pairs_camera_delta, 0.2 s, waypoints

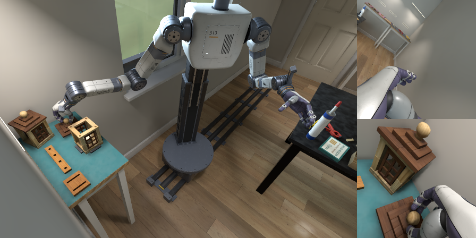R -583 5 1004, -8 71 70, -99 -16 4, 31, tips 14 24 124, 24 69 125, 6 69 125, -10 41 63, -22 39 57. L 475 -15 782, -55 64 -53, -83 -43 35, 96, tips 15 12 123, 21 -106 124, 4 -106 125, -13 -107 122, -28 -104 102. Base. Camera 815, 8 -71 -70

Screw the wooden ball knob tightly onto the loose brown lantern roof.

R: position x=-1 y=+0 z=+0 rotation rx=+1.6 ry=-19.6 rz=-19.3 grip=+1 thumb thumb_x=+0 thumb_y=+0 thumb_z=+0 index index_x=+0 index_y=+1 index_z=+0 middle middle_x=+0 middle_y=+1 middle_z=+0 ring ring_x=+0 ring_y=-1 ring_z=+2 little little_x=+0 little_y=+1 little_z=+1 | L: position x=+0 y=+0 z=+0 | base forward=+0 left=+0 turn_left=+0.0
